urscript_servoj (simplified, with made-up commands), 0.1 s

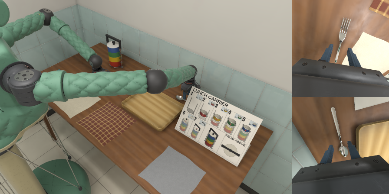R joints 90 44 -121 62 106 -63 102, 935 -531 842, -1 0 -100, -100 -3 1, 45. L joints 86 30 -114 115 74 -68 8, 612 19 842, 0 0 -100, -99 -16 0, 46. Torso joints 751. Base. Camera -143 -1119 1931, 55 49 -68, 67 -75 -1
right: servoj([1.5692, 0.7734, -2.1139, 1.0736, 1.8449, -1.0930, 1.7770])
right: rq_move(151)
left: servoj([1.4979, 0.5164, -1.9865, 2.0018, 1.2976, -1.1931, 0.1413])
left: rq_move(149)
set_torso([0.751])
set_base([0.000, 0.000, 0.0000])

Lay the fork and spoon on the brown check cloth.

right: servoj([1.5669, 0.7720, -2.1131, 1.0723, 1.8444, -1.0920, 1.7776])
left: servoj([1.4950, 0.5163, -1.9876, 1.9995, 1.2949, -1.1916, 0.1405])
set_base([0.000, 0.000, 0.0003])
